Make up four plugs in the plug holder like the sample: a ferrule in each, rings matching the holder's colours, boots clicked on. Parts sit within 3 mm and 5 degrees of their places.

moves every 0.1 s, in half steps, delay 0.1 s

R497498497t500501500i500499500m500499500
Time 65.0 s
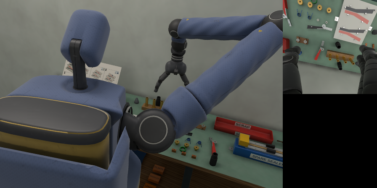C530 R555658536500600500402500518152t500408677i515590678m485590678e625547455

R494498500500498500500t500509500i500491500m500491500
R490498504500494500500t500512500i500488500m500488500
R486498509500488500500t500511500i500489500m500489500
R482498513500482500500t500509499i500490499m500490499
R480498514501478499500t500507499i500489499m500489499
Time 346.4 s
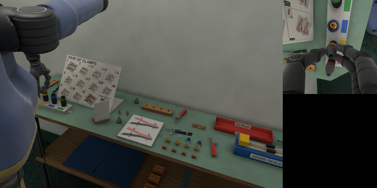C530 R360689577507599516464517408022t500478676i515522678m485522678e447553577

R500502500487500504500i500491497
R500502503482500507500
R500500503487500507500
hold
R497496497499500501500
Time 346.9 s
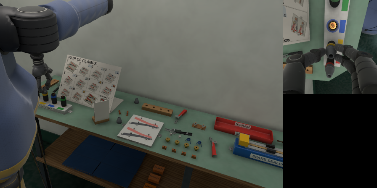C530 R360690577502600505463506407021t500478676i515522678m485522678e454555575

hold
hold
R499502499494500503500t500512496i500489496m500490497
R500506500492500506500t500523490i500480492m500481493
R500510500t500535482i500471487m500472488
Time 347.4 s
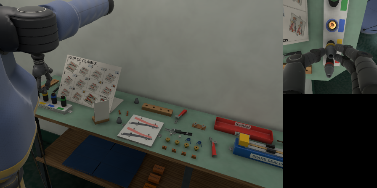C530 R360690577501600502463502407021t500478676i515521678m485521678e455556575

R500514497499500501500i500471487
R499516496t500535482m500472488
R499522496
R500528497t500535481i500473488m500473488
R501532496
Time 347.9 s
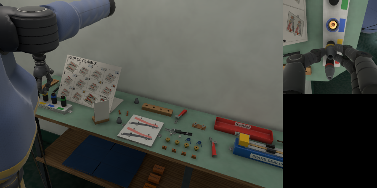C530 R360692578499600501463501407018t500479675i515520677m485520677e457558574

R500534494e496518504
R499534496
R499532496
R499520496
R499508496
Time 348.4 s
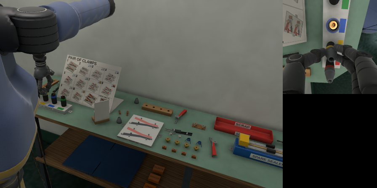C530 R360694578499600501463500407018t500480675i515518675m485522677e457559574

R499494496
R497482494
R496474496
R499474496
R500482494
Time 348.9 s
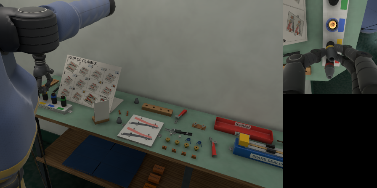C530 R360691577499600500463500407018t500480675i515519676m485522678e457557574

R500490497
hold
hold
hold
R499502499
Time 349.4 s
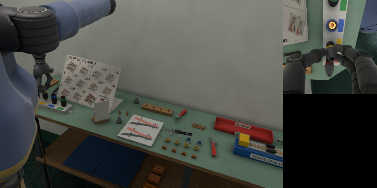C530 R360690577499600501463500407018t500480675i515519676m485523678e457556574

R499508499
R500510497
hold
R497500497
R497498497
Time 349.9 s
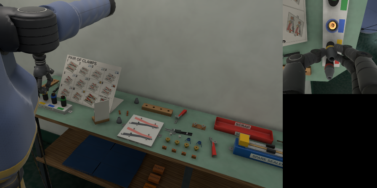C530 R360692577499600500463500407018t500480675i515519676m485523678e457557574

hold
Rt500533483m500470487
Rt500526488i500480492m500477491
Rt500509497i500493498m500492498
Rt500499500i500501500m500501500
Rt500498500i500502500m500502500
Rt500498500i500503500m500503500
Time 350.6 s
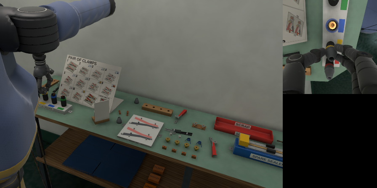C530 R360692577499600501463500407022t500478675i515520677m485524678e457558574

Rt500498500i500503500m500503500
Rt500499499
Rt500499499
hold
hold
hold
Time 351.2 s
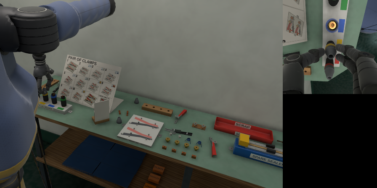C530 R360692577499600501463500407028t500475675i515524677m485528678e457557574

hold
R499476499t500496501i500504500m500502499
R500452497t500495502i500505501m500502500
R501438496t500494502i500505501m500502500e513462496
R508436497e518458493
R530442493e535462487
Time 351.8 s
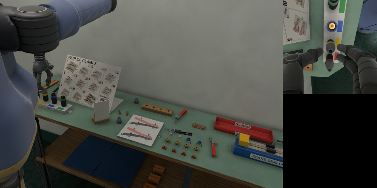C530 R361682577499600501463501407036t500470676i515528678m485529678e459552574

R555454487i500501500e563472478
R586462484i500501500e593476465
R612474478e614486452
R624480476e621490443
R629486475499500499500e624496434
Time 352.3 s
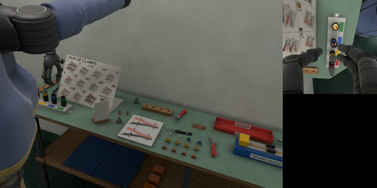C530 R382672574499600501463501407038t500469677i515530678m485530678e478544566

R627490476e622500427
R627490476e620500418
R627490476e621502409
R627490474e618510400
R626490475e607510397
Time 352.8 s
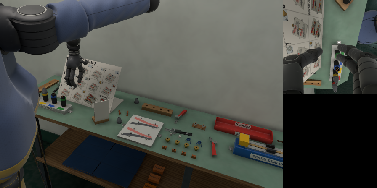C530 R417670568499600501463500407038t500469677i515530678m485530678e512543545

R629490475e605510387
R626490478e592516386
R627490482e585520382
R627490485e581520378
R629488489
